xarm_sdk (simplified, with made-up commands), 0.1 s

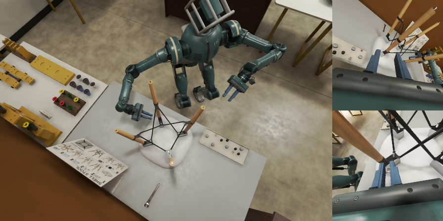R 396 -497 872, 40 75 -53, 88 -48 -2, 12. L 504 -34 1054, 46 -80 -37, -67 -59 45, 34. Base. Camera 881 -469 2003, -40 7 -91, 30 95 -6
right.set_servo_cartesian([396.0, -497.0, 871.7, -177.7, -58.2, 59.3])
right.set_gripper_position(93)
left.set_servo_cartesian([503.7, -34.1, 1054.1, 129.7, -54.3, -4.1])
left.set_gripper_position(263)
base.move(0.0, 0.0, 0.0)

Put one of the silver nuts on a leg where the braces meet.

right.set_servo_cartesian([422.2, -489.0, 875.5, -179.2, -59.0, 59.0])
right.set_gripper_position(0)
left.set_servo_cartesian([503.7, -34.2, 1054.0, 129.7, -54.3, -4.1])
base.move(0.0, 0.1, 0.0)
